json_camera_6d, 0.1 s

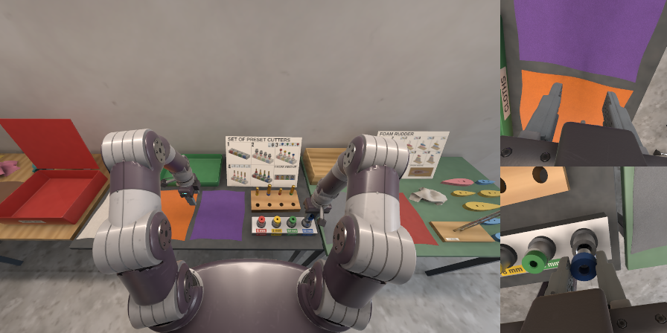R 275 225 757, 0 66 75, 100 1 0, 31. L -258 143 772, 1 67 74, -1 74 -67, 52. Base. Head 0 48. Camera 838, 0 -67 -74
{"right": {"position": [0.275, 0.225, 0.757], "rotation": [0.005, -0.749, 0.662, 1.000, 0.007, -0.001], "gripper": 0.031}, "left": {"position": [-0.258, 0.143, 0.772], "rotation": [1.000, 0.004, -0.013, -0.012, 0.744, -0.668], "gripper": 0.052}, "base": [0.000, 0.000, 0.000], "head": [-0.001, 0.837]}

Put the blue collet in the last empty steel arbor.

{"right": {"position": [0.275, 0.229, 0.761], "rotation": [0.006, -0.750, 0.661, 1.000, 0.006, -0.001], "gripper": 0.021}, "left": {"position": [-0.258, 0.143, 0.772], "rotation": [1.000, 0.003, -0.012, -0.010, 0.743, -0.669], "gripper": 0.052}, "base": [0.000, 0.000, 0.000], "head": [-0.001, 0.837]}
